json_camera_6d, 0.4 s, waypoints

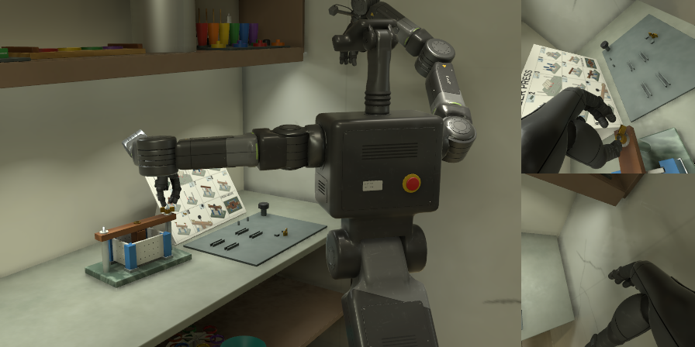R 304 -387 2019, 1 97 24, -18 -23 96, 96, tips 15 -12 123, 21 106 124, 4 106 125, -13 107 122, -28 104 102. L -287 86 1818, 1 97 25, -52 22 -83, 27, tips 16 -26 124, 24 -68 126, 7 -67 125, -10 -40 65, -22 -40 58. Base. Camera 1515, -1 -97 -24
{"right": {"position": [0.304, -0.387, 2.019], "rotation": [-0.983, 0.051, -0.177, -0.184, -0.232, 0.955], "gripper": 0.096, "thumb": [0.015, -0.012, 0.123], "index": [0.021, 0.106, 0.124], "middle": [0.004, 0.106, 0.125], "ring": [-0.013, 0.107, 0.122], "little": [-0.028, 0.104, 0.102]}, "left": {"position": [-0.287, 0.086, 1.818], "rotation": [0.855, 0.123, -0.503, -0.518, 0.217, -0.828], "gripper": 0.027, "thumb": [0.016, -0.026, 0.124], "index": [0.024, -0.068, 0.126], "middle": [0.007, -0.067, 0.125], "ring": [-0.010, -0.040, 0.065], "little": [-0.022, -0.040, 0.058]}, "base": [0.000, 0.000, 0.000]}

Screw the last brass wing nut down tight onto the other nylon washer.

{"right": {"position": [0.305, -0.387, 2.020], "rotation": [-0.983, 0.051, -0.177, -0.184, -0.231, 0.955], "gripper": 0.096, "thumb": [0.015, -0.012, 0.123], "index": [0.021, 0.106, 0.124], "middle": [0.004, 0.106, 0.125], "ring": [-0.013, 0.107, 0.122], "little": [-0.028, 0.104, 0.102]}, "left": {"position": [-0.183, 0.084, 1.864], "rotation": [0.529, 0.200, -0.825, -0.848, 0.137, -0.511], "gripper": 0.026, "thumb": [0.015, -0.026, 0.124], "index": [0.024, -0.067, 0.125], "middle": [0.006, -0.067, 0.125], "ring": [-0.010, -0.040, 0.066], "little": [-0.021, -0.039, 0.060]}, "base": [0.000, 0.000, 0.000]}
